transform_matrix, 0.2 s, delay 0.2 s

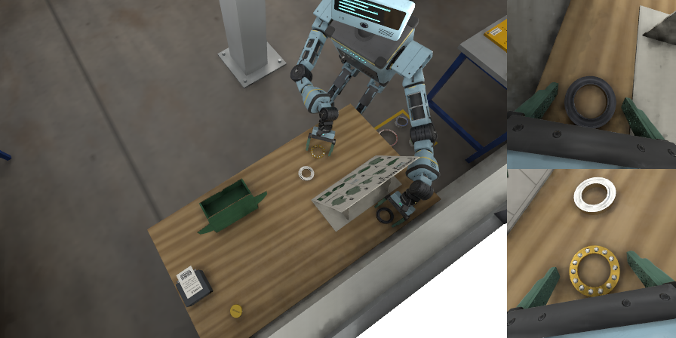R 608 169 16, 54 28 -79, 45 -89 0, 110. L 654 622 16, 60 -12 -79, -19 -98 0, 104. Base. Camera 1248 461 1435, -22 -31 -93, -70 71 -7
right matrix: 0.709 0.447 0.545 0.608 0.352 -0.894 0.276 0.169 0.611 -0.004 -0.792 0.016; gripper: 0.110
left matrix: 0.778 -0.190 0.599 0.654 -0.150 -0.982 -0.116 0.622 0.610 0.000 -0.792 0.016; gripper: 0.104
base: 0.000 0.000 0.000

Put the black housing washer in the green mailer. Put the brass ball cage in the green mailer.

right matrix: 0.712 0.447 0.542 0.610 0.346 -0.895 0.283 0.169 0.611 -0.014 -0.791 0.013; gripper: 0.070
left matrix: 0.783 -0.189 0.592 0.655 -0.151 -0.982 -0.113 0.622 0.603 -0.001 -0.798 0.015; gripper: 0.067
